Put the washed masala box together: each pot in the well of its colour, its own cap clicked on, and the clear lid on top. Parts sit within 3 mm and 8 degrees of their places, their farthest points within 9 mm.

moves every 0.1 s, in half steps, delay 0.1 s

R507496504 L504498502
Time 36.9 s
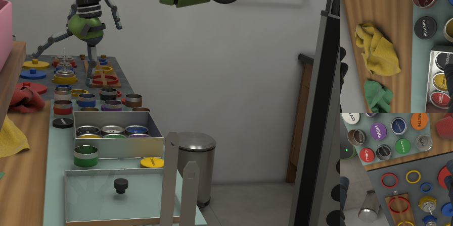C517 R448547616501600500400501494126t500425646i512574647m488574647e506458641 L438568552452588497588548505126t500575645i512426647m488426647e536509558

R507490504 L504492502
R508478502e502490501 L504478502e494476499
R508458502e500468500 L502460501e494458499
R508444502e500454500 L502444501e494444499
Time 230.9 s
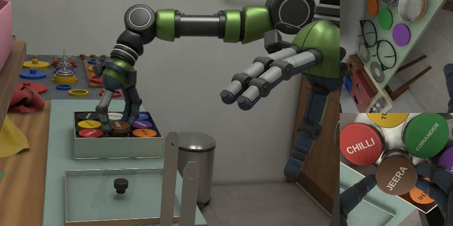C517 R477594517501600501558498581050t500465645i512533646m488533646e571521529 L530543372445572457557569544126t500575645i512426647m488426647e616517438

R502520501
hold
hold
hold
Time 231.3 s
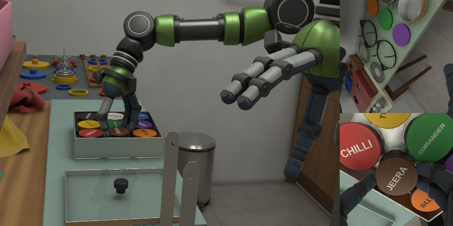C517 R477596517501600502558498581050t500465645i512533646m488533646e571521529 L530543372445572457557569544126t500575645i512426647m488426647e616517438

hold
R502484501
R502468501
R502460501
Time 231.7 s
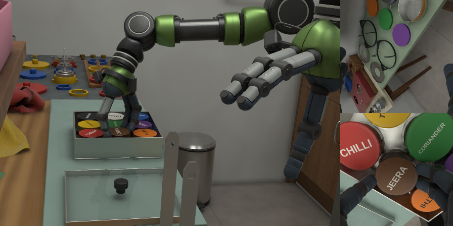C517 R477594517501600502558498581050t500465645i512533646m488533646e571521529 L530543372445572457557569544126t500575645i512426647m488426647e616517438

R503462499
R503474499
hold
R502494501
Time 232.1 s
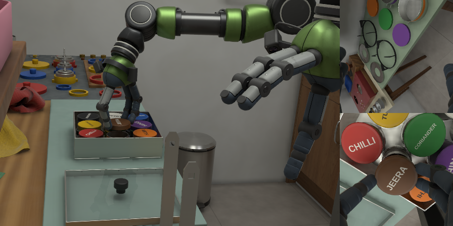C517 R477590517501600502558498581050t500465645i512533646m488533646e572521529 L530543372445572457557569544126t500575645i512426647m488426647e616517438

hold
hold
R502514501498502499500
R502530501
R502538501
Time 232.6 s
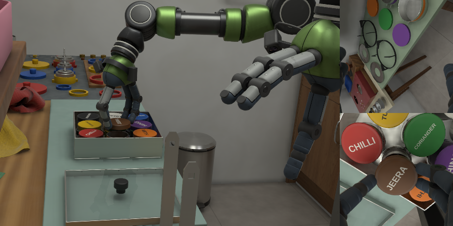C517 R477591517501600501558498581050t500465645i512533646m488533646e572521529 L530543372445572457557569544126t500575645i512426647m488426647e616517438

R502534501
R502522501
hold
hold
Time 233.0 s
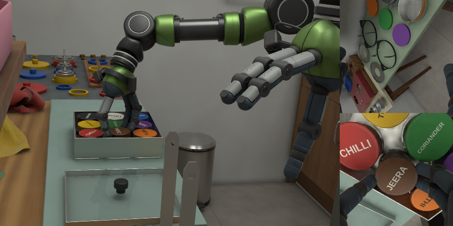C517 R477596517502600501559498581050t500465645i512533646m488533646e571521529 L530543372445572457557569544126t500575645i512426647m488426647e616517438

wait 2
R502500501t500507499i500494499m500494499
R504500502t500501500i500499500m500499500
Rt500499500i500502500m500502500
R504498502t500498500i500503500m500503500
